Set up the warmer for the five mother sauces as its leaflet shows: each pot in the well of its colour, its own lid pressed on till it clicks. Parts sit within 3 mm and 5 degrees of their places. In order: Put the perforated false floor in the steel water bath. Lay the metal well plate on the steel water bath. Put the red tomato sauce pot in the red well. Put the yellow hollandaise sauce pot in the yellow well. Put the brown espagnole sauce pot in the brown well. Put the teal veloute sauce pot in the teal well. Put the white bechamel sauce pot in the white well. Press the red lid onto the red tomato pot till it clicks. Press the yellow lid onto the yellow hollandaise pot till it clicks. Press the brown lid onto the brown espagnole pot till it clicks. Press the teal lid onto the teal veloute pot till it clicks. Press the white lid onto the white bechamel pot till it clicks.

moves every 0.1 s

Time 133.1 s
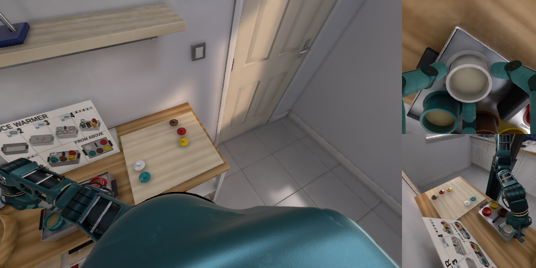C556 R347663280499600501587500549059t500462652i533519652m467519652e424609265

R516471513500504500500t500511500i490494500
R527481522500506500500t500508500i494496500
R538492531500507499500t500507498i491495497m509495497
R543497535500508499500t500501500i498499500m501499500
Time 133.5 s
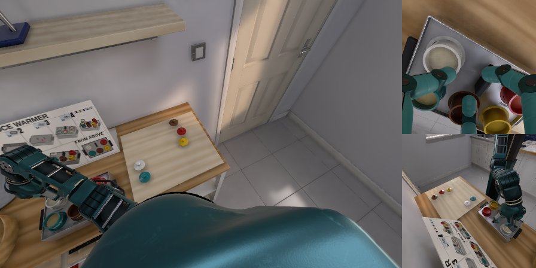C556 R357655288499600501591501542036t500474652i522513652m477513652e431616269

R544498536500508499500t500502500i497498499m502499500
R544499536500508499500t500510496i487493494m512493495
R544499536500508499500t500500501i500500501m500500501
R544499536500508499500t500502499i497498499m503498499
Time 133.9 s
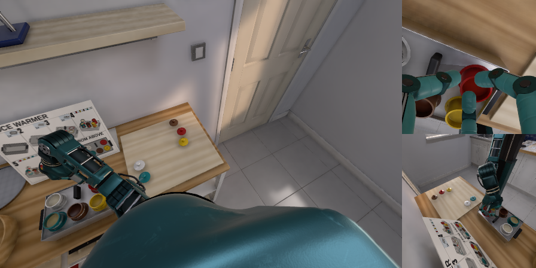C556 R375654303499600501595500531019t500481650i514508649m485509649e442624274

R544500536499508499500t500507498i492495497m508495497
R544500537499508499500t500498501i504502502m497502502
R544501537500508499500
R544500537500509500500
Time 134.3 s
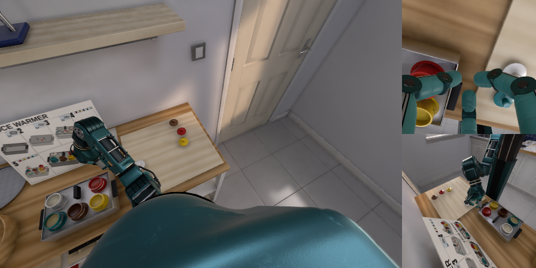C556 R393654318500600500598500520023t500479651i516509651m483510651e452627280

R544501536500509500500
R544502536500508499500
R544503536500508499500
R544503536500508499500
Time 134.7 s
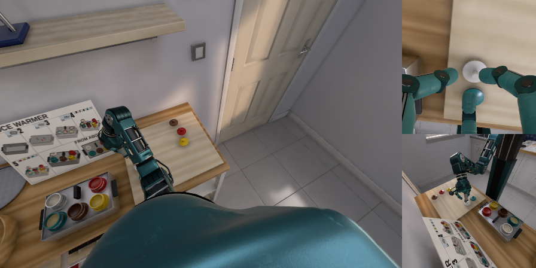C556 R412654333500600500600500508030t500476652i520511652m480512653e462629286

R544503536500508500500
R544503536501508500500
R544504536501509499500
R543504536500509499500
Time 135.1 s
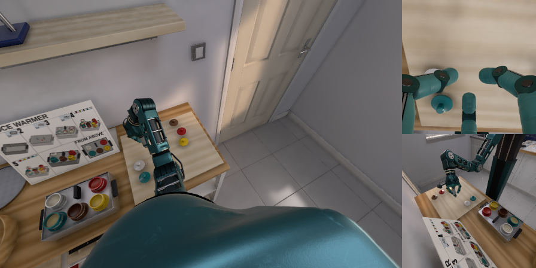C556 R430656348500600500600500496030t500476652i520512652m480512653e471628293

R543505536500508500500
R544506536500508500500
R544506536501508500500
R544505536501508500500
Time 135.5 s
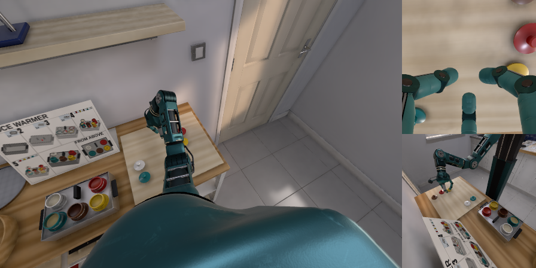C556 R449658363500600500599500484030t500476652i520512652m480512653e479623300

R543505536500508499500
R542505535500508499500
R536505529501506500500
R526504520501503500500
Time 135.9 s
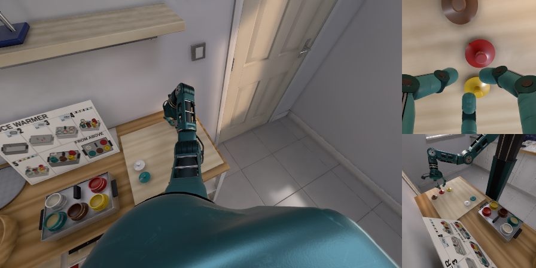C556 R466661377500600500596500473030t500476652i520512652m480512653e488615308

R514502512
R505500505
hold
hold
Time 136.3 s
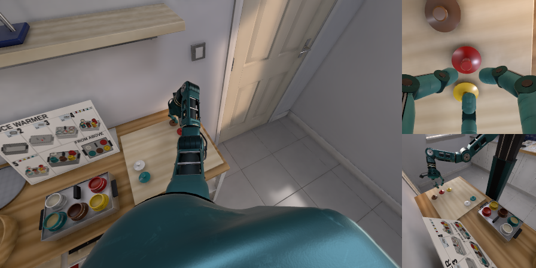C556 R470661380500600500596500473030t500476652i520512652m480512653e489613310

hold
hold
hold
R499500500
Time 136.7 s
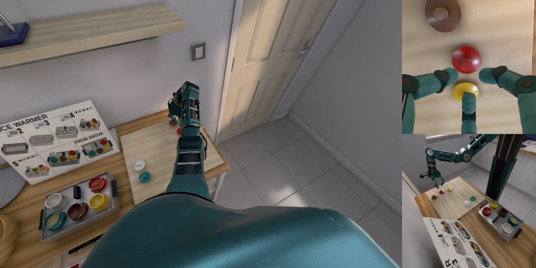C556 R470661380500600500596500473030t500476652i520512652m480512653e489613310

hold
hold
hold
R499508499
R499517498
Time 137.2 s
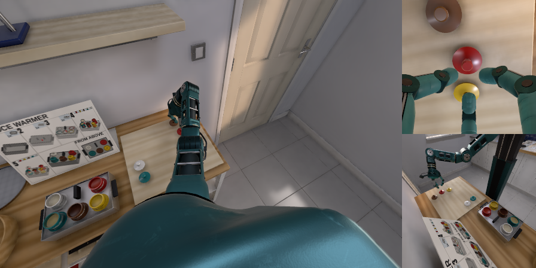C556 R469662380500600500596500473030t500476652i520512652m480512653e489613310

R498527498
R498532499
R499529499
R500520500
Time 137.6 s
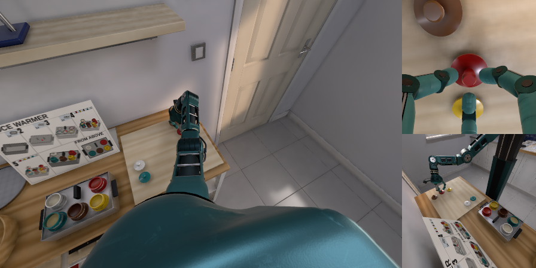C556 R469674380500600500596500473030t500476652i520512652m480512653e489614309

R500510501
hold
R500500500
hold
Rt500502500i498499500m503499500
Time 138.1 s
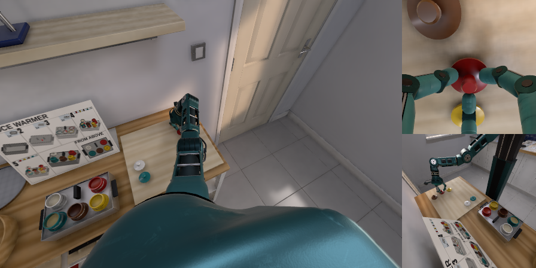C556 R469677380500600500596500473030t500476652i520512652m480512653e489614309

Rt500504500i496498500m504497500
Rt500504500i496497500
Rt500504500i496497500m505497500
Rt500504500i495497500m505497500
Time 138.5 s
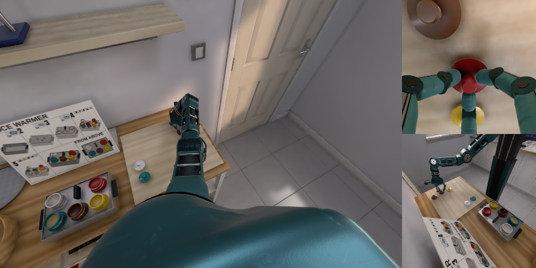C556 R469677380500600500596500473021t500480652i516509653m484509653e489614309

Rt500504500m505497500
Rt500504501i495497500m505497500
Rt500500501i498499499m502499499
Rt500509495i486492492m514492492
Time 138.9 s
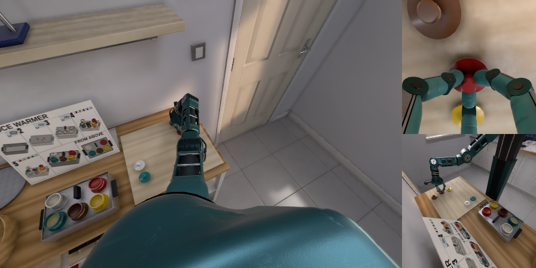C556 R469677380500600500596500473016t500483653i514508653m487508653e489614309

Rt500519488i474485481m526485481
R500500500t500526483i467481473m533481473
R500495500
R500488500
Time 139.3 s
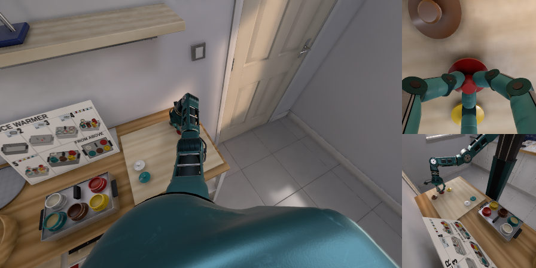C556 R469675380500600500596500473012t500485651i512507652m488507652e489614309

R500478500t500524485m531482474
R500472500
R500475500
R500482500
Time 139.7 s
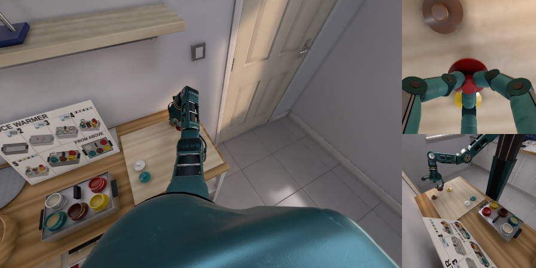C556 R469666380500600500596500473012t500485651i512507652m488507652e489614309

R500491500
hold
hold
R494498494500499500500
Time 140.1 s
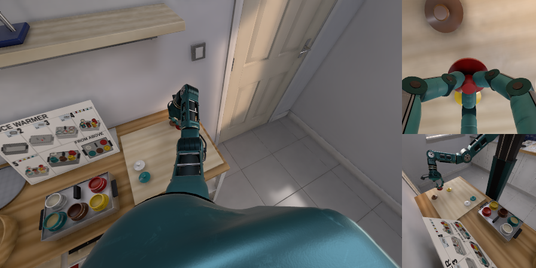C556 R469664380500600500596500473012t500485651i512507652m488507652e489614309

R487495488
R477491478500498500500
R469487469499497499500
R463486464499496499500
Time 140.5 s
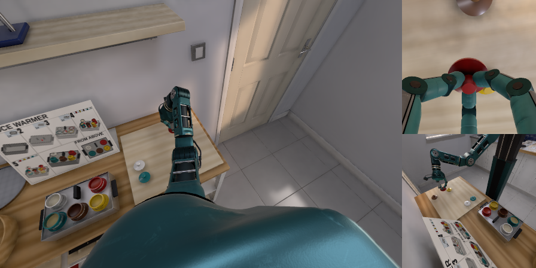C556 R458660370501600500597499476012t500485651i512507652m488507652e485620304

R461486463499497500500
R461487462499497500500
R461487462499496500500
R461487463500496499500
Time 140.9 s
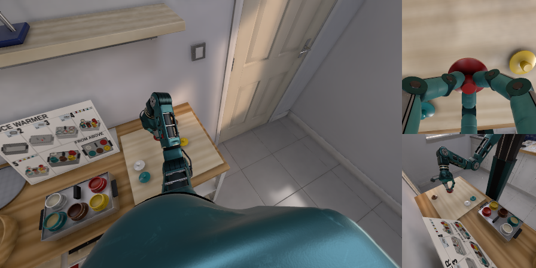C556 R442654354501600500598499481012t500485651i512507652m489507652e477627296

R460488463500497499500
R460489462499497500500
R461490462499496500500
R461491462499496500500
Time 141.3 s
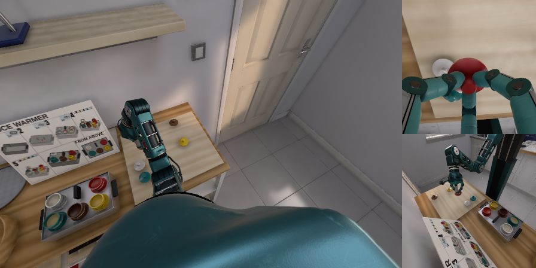C556 R425650338502600500599498487012t500485651i512507652m489507652e468629289

R460492462499497500500
R460493462499497500500
R460495461500496499500
R460497461500496499500
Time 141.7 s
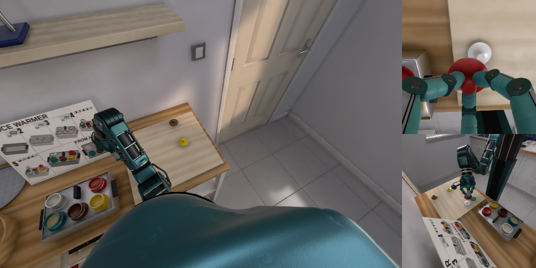C556 R409647322503600500600497491011t500485651i512507652m489507652e459630282

R459498462500497500500
R460499462499497500500
R460501462499496500500
R462505464500496500500
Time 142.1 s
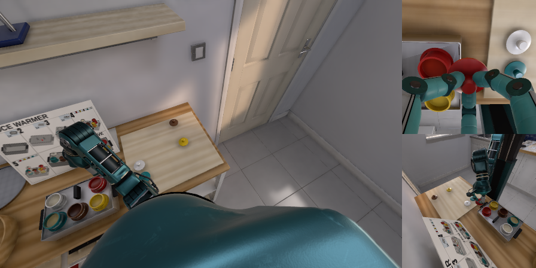C556 R392648306504600499600496496011t500485651i512507652m489507652e450629275

R464509466500497500500
R474511475
R485510485500499501500
R494507494
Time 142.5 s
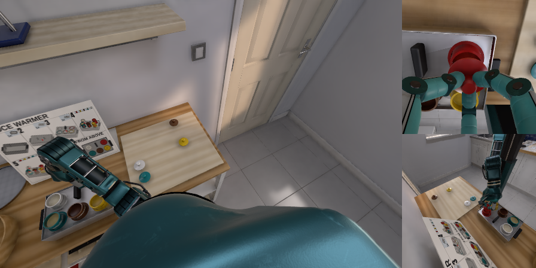C556 R382652297504600500600496499011t500485651i512507652m489507652e445629269

hold
hold
hold
R500506500
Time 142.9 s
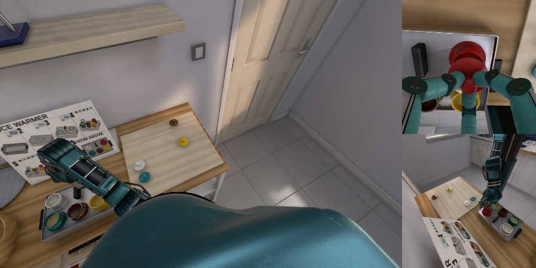C556 R382652297503600500600497499011t500485651i512507652m489507652e445629268

R500512500
R501516501
R501515501
R501512500
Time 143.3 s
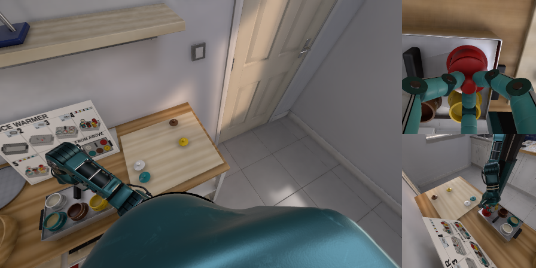C556 R382659297504600500600496499011t500485651i512507652m489507652e447631267

R500507500
R499504500
R500504500
R500504500
